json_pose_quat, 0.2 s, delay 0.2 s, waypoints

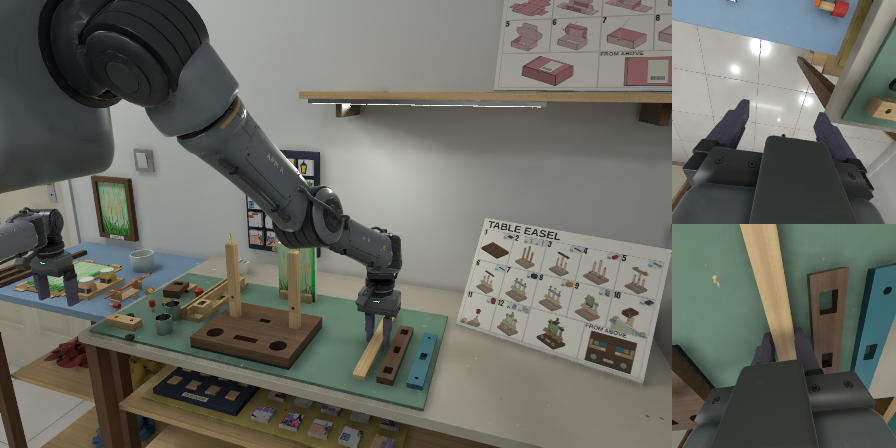R 564 -386 23, 0 0 -100, 0 -100 0, 31. L 386 449 68, 0 0 -100, 0 -100 0, 94. Base. Camera -388 -622 605, 90 33 -29, 34 -94 0
{"right": {"position": [0.564, -0.386, 0.023], "rotation": [0.000, 1.000, -0.001, 0.000], "gripper": 0.031}, "left": {"position": [0.386, 0.449, 0.068], "rotation": [0.000, -1.000, 0.000, 0.000], "gripper": 0.094}, "base": [0.000, 0.000, 0.000]}

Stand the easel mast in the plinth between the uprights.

{"right": {"position": [0.563, -0.384, 0.036], "rotation": [0.001, 1.000, -0.002, 0.001], "gripper": 0.000}}
